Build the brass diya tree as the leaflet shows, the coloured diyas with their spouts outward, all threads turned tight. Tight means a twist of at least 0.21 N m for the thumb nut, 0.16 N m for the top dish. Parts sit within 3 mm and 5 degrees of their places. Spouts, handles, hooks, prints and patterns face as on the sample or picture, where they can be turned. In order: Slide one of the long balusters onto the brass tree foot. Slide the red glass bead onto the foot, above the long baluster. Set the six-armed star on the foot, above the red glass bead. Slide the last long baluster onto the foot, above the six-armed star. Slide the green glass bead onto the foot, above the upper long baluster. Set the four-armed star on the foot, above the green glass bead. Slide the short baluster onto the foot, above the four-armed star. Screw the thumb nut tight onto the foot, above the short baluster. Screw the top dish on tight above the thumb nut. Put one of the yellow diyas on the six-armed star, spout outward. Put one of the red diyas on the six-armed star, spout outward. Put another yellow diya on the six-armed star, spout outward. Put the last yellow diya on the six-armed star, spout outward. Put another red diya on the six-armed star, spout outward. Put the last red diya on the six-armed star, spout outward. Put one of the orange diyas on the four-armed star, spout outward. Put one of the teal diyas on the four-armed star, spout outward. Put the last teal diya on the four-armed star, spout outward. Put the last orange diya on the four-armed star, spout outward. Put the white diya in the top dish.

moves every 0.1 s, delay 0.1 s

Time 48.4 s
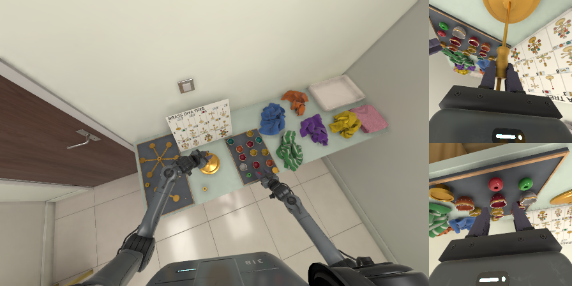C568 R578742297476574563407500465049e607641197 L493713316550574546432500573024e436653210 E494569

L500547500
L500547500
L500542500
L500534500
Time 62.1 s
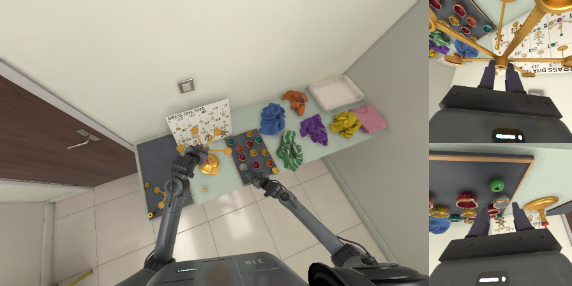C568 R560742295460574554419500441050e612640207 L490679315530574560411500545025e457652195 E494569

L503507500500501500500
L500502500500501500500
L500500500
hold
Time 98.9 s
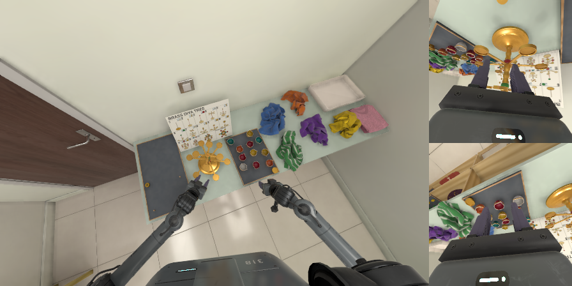C568 R574716276495594534401499488046e622627189 L486723278529574560410500543045e419647181 E494569

L501545482500498500500
L501537485
L500524490
L499513495
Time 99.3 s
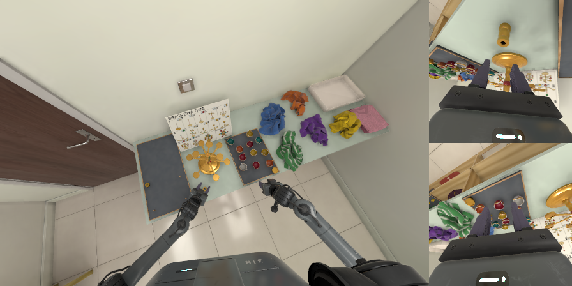C568 R574716276495594534401500488046e622627189 L487741271528574561409500541045e425648181 E494569

L500506498
hold
hold
hold
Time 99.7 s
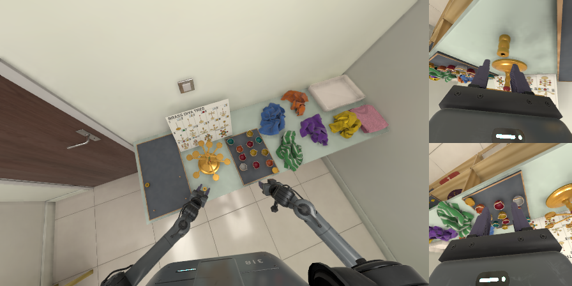C568 R574716276495594534401499488046e622627189 L487744270528574561409500541045e425649181 E494569

L500506499
L500512498
L500520499
L500526500
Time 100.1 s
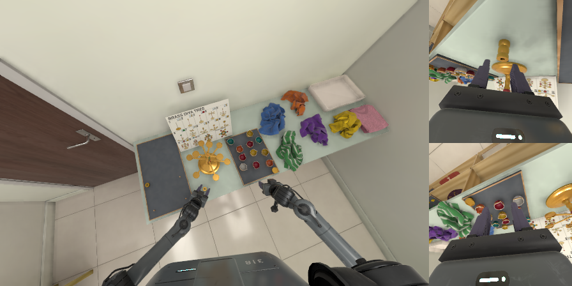C568 R574716276495594534401499488046e622627189 L487749270528574561409500541045e428650183 E494569

L500523500
L500515500
L499508499
hold
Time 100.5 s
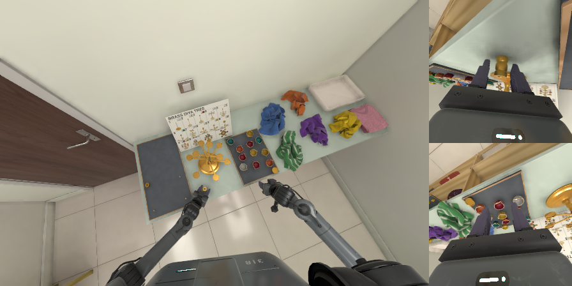C568 R574716276495594534401499488046e622627189 L487756270528574561409500541045e431651186 E494569

L500500500
L500500500500499500460
L500500500500499500460
L500500500500500500460
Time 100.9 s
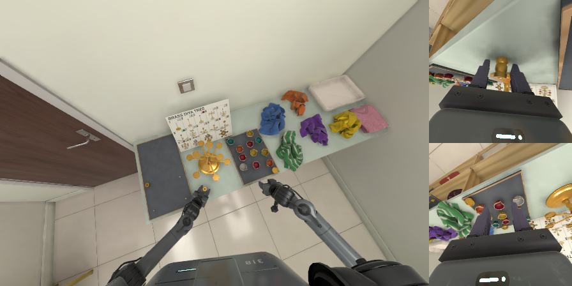C568 R574716276495594534401499488046e622627189 L487757270527574561409500540045e432651187 E494569

hold
hold
L500500500500500500465
hold
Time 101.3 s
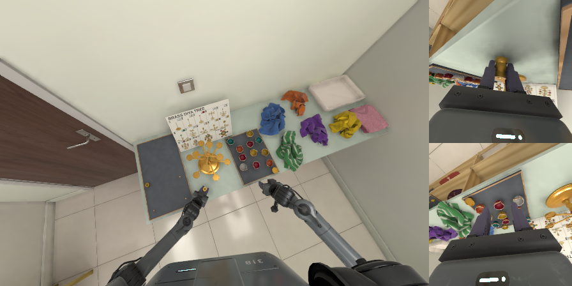C568 R574716276495594534401499488046e622627189 L487756270527574561409500541025e432651187 E494569

hold
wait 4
L500493500
L500484500
L500471502e482494490
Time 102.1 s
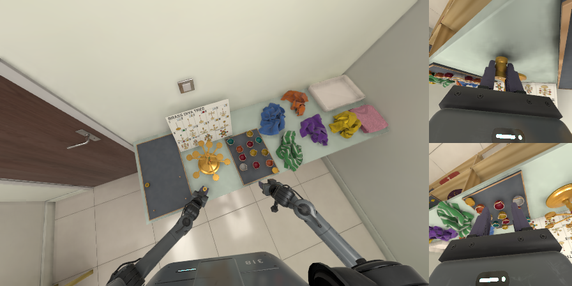C568 R574716276495594534401499488046e622627189 L487753270527574561409500541025e430651185 E494569

L501460504500500500500
L501453508
L502450511
L502449515
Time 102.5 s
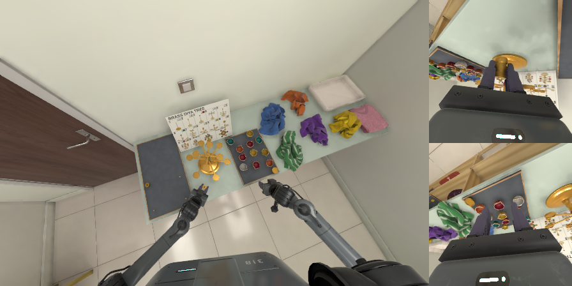C568 R574716276495594534401499488046e622627189 L487733273527575561409500541025e422647180 E494569

L502449516
L502450517
L502451518
L503453522
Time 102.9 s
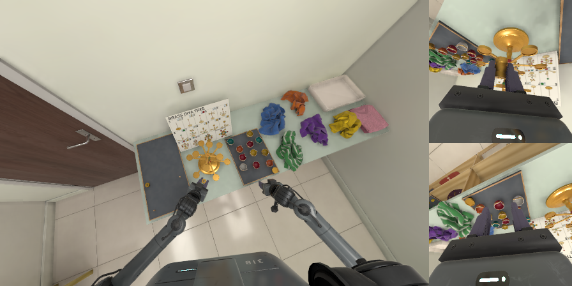C568 R574716276495594534401499488046e622627189 L488711280527575561409500541025e418646179 E494569

L504454527
L504457531
L504460535500499500500
L505465538
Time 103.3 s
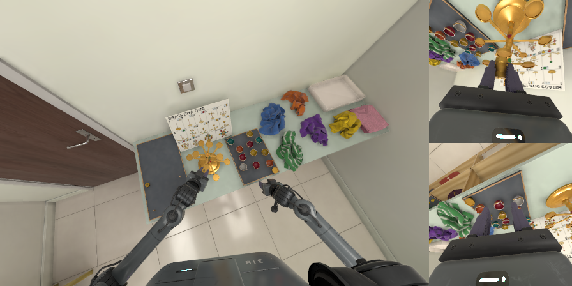C568 R574716276495594534401499488046e622627189 L489694291527575561409500540025e419648184 E494569

L506469541
L505474541
L505480538
L503493525
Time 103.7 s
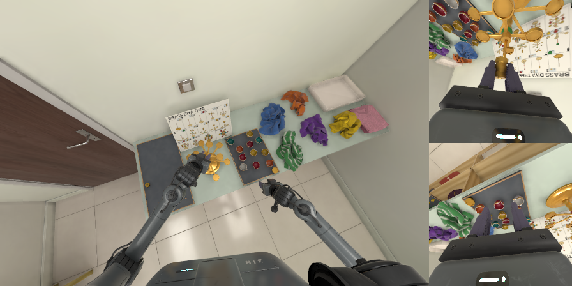C568 R574716276495594534401500488046e622627189 L491681309526575561408500540025e428652198 E494569

L501504512
L500507504501499500500
hold
hold
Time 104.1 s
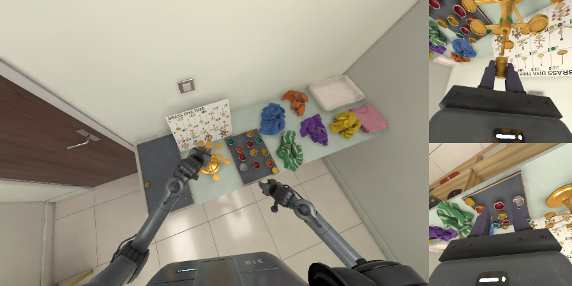C568 R574716276495594534401499488046e622627189 L491682314526574562408500539025e431653203 E494569

L500500500
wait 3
L500501500
L500503500
L500505500
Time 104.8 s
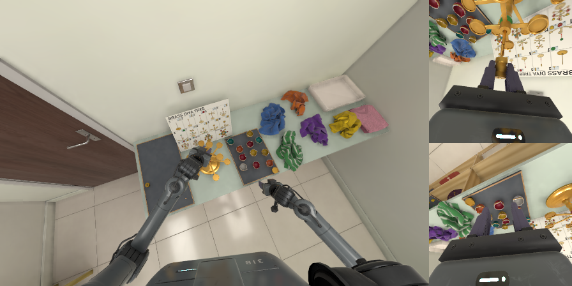C568 R574716276495594534401499488046e622627189 L491682314526574562408500539025e431653203 E494569

L500506500
L500506500
L500504500
L500502499
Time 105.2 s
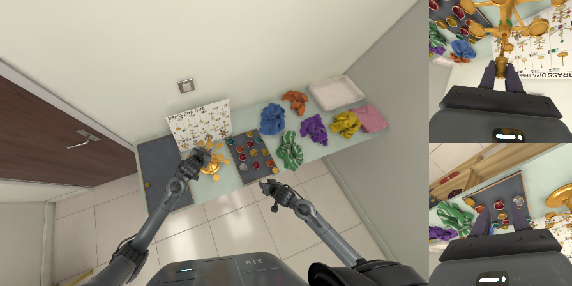C568 R574716276495594534401499488046e622627189 L492685314526574562408500539025e431653203 E494569

hold
hold
L500504500
L500508500
L500510500
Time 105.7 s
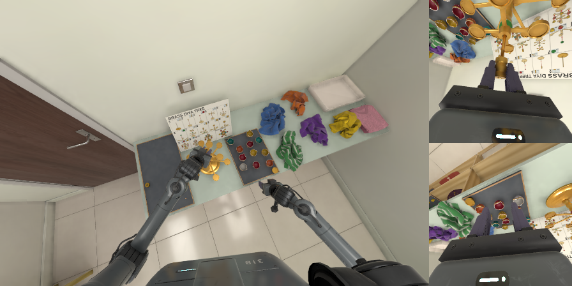C568 R574716276495594534401499488046e622627189 L492687314526574562408500539025e431653203 E494569

L500511500
L500510500
L500508500
L500504500
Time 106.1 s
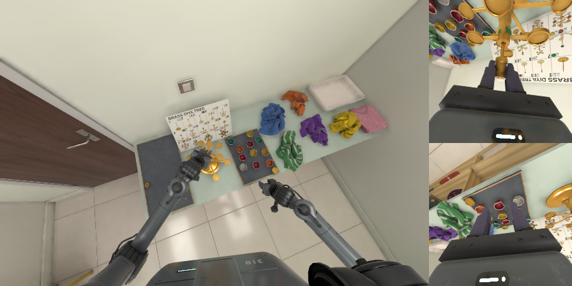C568 R574716276495594534401499488046e622627189 L492691315526574562408500539025e430653203 E494569

hold
hold
L500504500
L500509500
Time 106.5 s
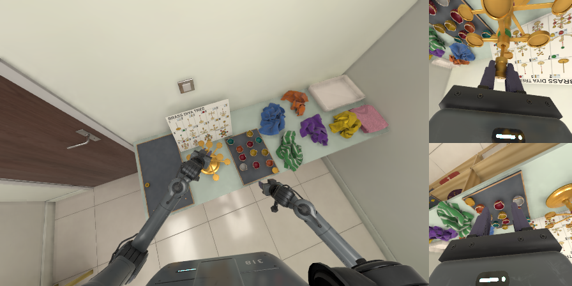C568 R574716276495594534401499488046e622627189 L492692315526574562408500539025e430653203 E494569

L500514500
L500516500
L500514500
L500509500
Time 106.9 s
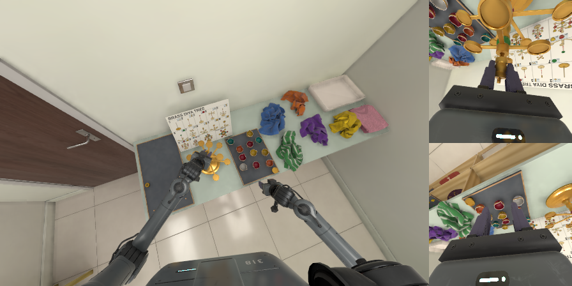C568 R574716276495594534401499488046e622627189 L492698315526574562408500539025e431653203 E494569

hold
hold
hold
L500500500500500500516
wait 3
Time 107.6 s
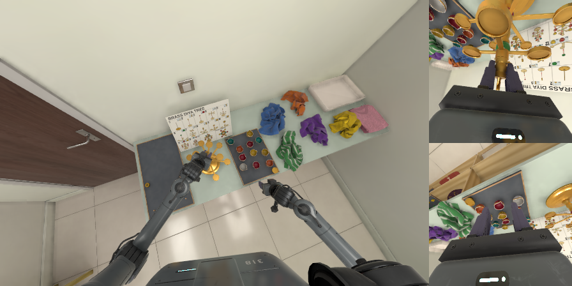C568 R574716276495594534401499488046e622627189 L492700315526574562408500539025e431653203 E494569

hold
hold
L498499497
L496495492
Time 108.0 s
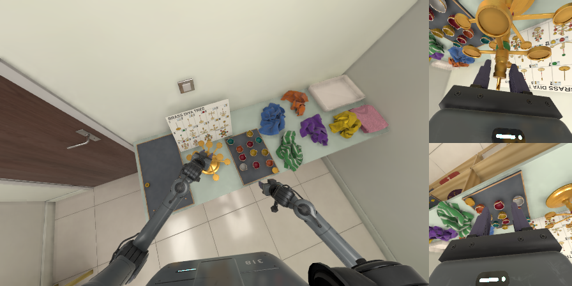C568 R574716276495594534401499488046e622627189 L492700314526574562408500539041e430653203 E494569

L491490483
L486484473499499500500
L477486468498496501508
L466494471496491502500
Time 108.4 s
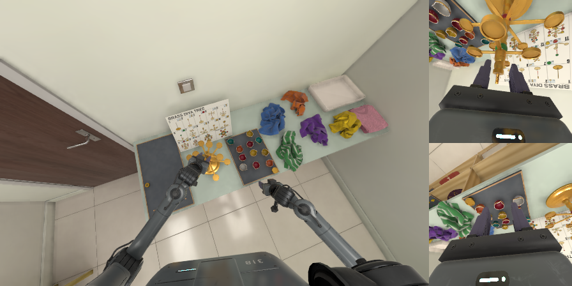C568 R574716276495594534401499488046e622627189 L487695305525575561407500538041e424651193 E494569

L459503476494487502500
L457509482494484502500
L456513485493483501500
L457514486493483501500
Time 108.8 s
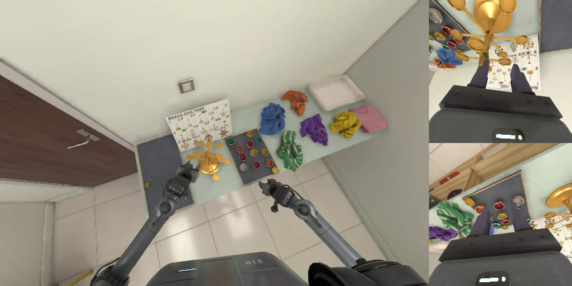C568 R574716276495594534401499488046e622627189 L469696295511581558402500518049e419647183 E494569

L457513486493483501500
L457513486493483501500
L458513485492483500500
L458513485492483499500
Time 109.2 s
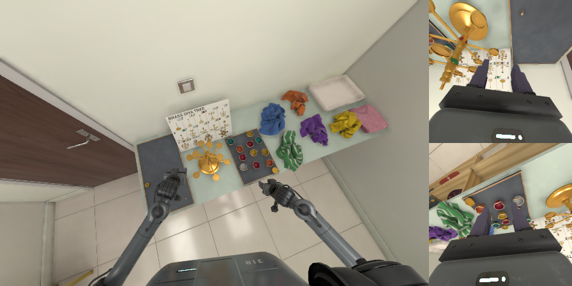C568 R574716276495594534401499488046e622627189 L452702289498586551400500495049e418646178 E494569

L458513485493483499500
L458513484493484499500
L458513485493484498500
L459513485493483498500
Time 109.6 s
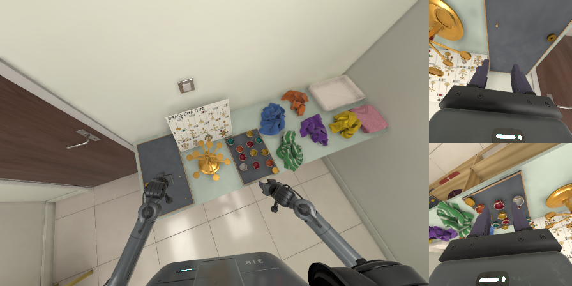C568 R574716276495594534401499488046e622627189 L431708281487592537406500467049e428646171 E494569

L460512485494483498500
L459513484494483497500
L459513484493483496500
L460512485494484496500
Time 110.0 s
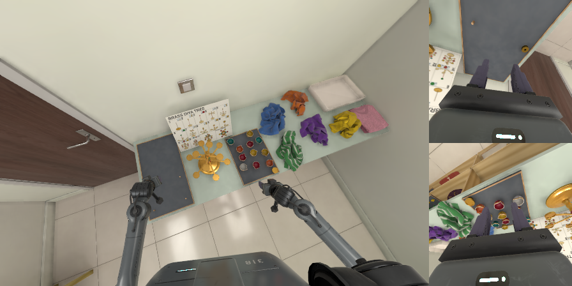C568 R574716276495594534401499488046e622627189 L413714273484596524418500443049e441648173 E494569

L460511485494484496500
L461512483494483496500
L462512482495483495500
L464512479496483495500
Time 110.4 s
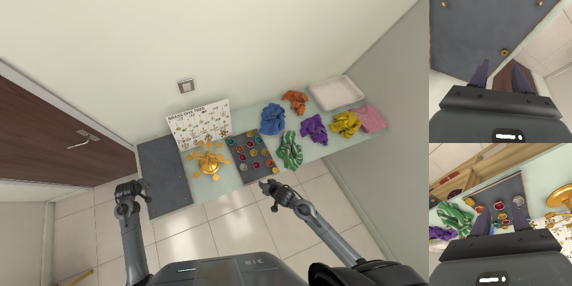C568 R574716276495594534401499488046e622627189 L398719267486598513432500426049e448651181 E494569

L466512475496483495500
L467512470496483495500
L471511467496484494500
L475511466497485494500
